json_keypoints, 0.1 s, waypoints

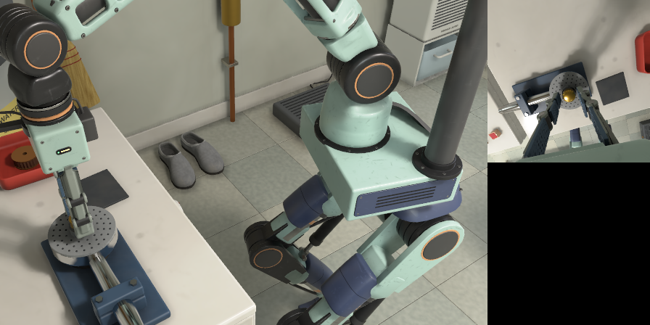R 551 181 100, 0 0 -100, 26 -97 0, 40. Base. Camera 456 776 678, -19 -73 -66, -97 25 0
{"arm": {"points": [551.2, 180.6, 219.7, 543.7, 209.9, 99.8, 559.0, 152.2, 99.6]}, "base": [0.0, 0.0, 0.000]}

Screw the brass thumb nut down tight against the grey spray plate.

{"arm": {"points": [551.2, 180.3, 220.0, 538.8, 207.8, 100.1, 563.7, 153.5, 100.0]}, "base": [0.7, -0.2, 0.000]}
